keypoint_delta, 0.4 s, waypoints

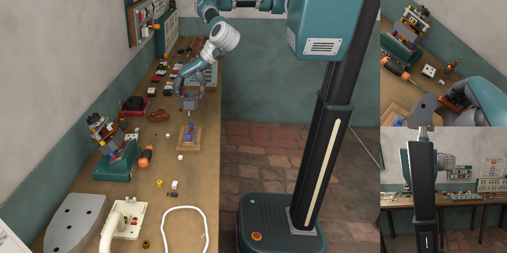R 1 403 881, 1 100 -2, -100 1 10, 52, tips 14 14 125, 20 81 125, 4 81 125, -13 81 122, -28 77 109. Base. Camera 1375, 0 51 86, 100 0 0

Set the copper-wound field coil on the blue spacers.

R500508499486500503514500501t502543486i500477496m500487497r500493499l500500500 B500500500
